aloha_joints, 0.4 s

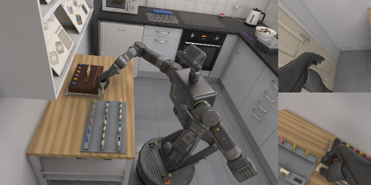R joints 107 58 -89 111 -115 73 -105, 550 -233 107, 8 19 -98, 97 -25 3, 3, tips 15 38 124, 24 55 126, 6 56 125, -10 40 59, -21 40 53. L joints 132 87 -73 119 86 -112 51, 343 432 258, 0 -1 -100, -91 -42 0, 96, tips 15 12 123, 21 -106 124, 4 -106 125, -13 -107 122, -28 -104 102. Torso joints 207. Base. Camera 726 831 999, -30 -71 -64, -95 28 12
[2.300, 1.513, -1.282, 2.085, 1.493, -1.954, 0.882, 1.00, 0.015, 0.012, 0.123, 0.021, -0.106, 0.124, 0.004, -0.106, 0.125, -0.013, -0.107, 0.122, -0.028, -0.104, 0.102, 1.870, 1.008, -1.554, 1.939, -2.006, 1.275, -1.826, 0.03, 0.015, 0.038, 0.124, 0.024, 0.055, 0.126, 0.006, 0.056, 0.125, -0.010, 0.040, 0.059, -0.021, 0.040, 0.053, 0.207, 0.000, 0.000, 0.000]

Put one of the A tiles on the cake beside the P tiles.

[2.295, 1.516, -1.286, 2.089, 1.491, -1.948, 0.883, 1.00, 0.015, 0.012, 0.123, 0.021, -0.106, 0.124, 0.004, -0.106, 0.125, -0.013, -0.107, 0.122, -0.028, -0.104, 0.102, 1.890, 1.068, -1.543, 1.662, -1.876, 1.183, -2.159, 0.00, 0.017, 0.052, 0.119, 0.022, 0.047, 0.123, 0.006, 0.050, 0.122, -0.010, 0.042, 0.056, -0.021, 0.041, 0.052, 0.209, 0.000, 0.000, 0.000]
